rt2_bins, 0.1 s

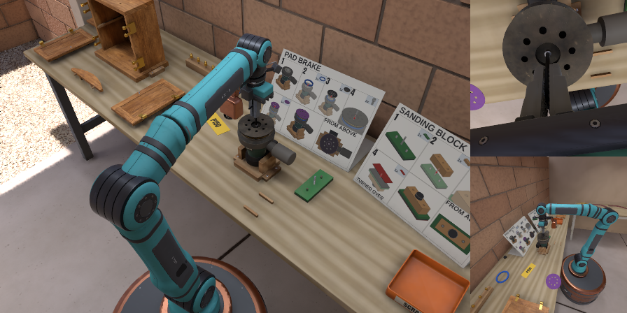R 499 33 247, 0 0 -100, -10 -99 0, 5. Base. Camera -327 -559 1084, 54 45 -71, 60 -80 -5

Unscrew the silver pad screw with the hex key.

0 128 128 129 128 128 128 254 128 128 128
